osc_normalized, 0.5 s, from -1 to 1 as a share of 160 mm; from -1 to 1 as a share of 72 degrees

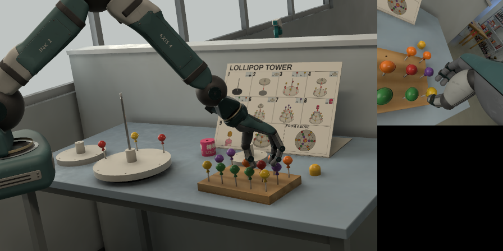R 655 -94 106, -1 0 -100, 98 -18 -1, 33, tips 15 23 124, 21 71 125, 4 71 125. Base. Camera 30 -1349 598, 32 91 -26, 92 -36 -13

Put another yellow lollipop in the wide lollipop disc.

[0.003, -0.012, -0.152, 0.000, 0.000, 0.000, 0.30, 0.000, 0.000, 0.000, 0.000, 0.000, 0.000, 0.000, 0.000, 0.000, 0.000, 0.000, 0.000]
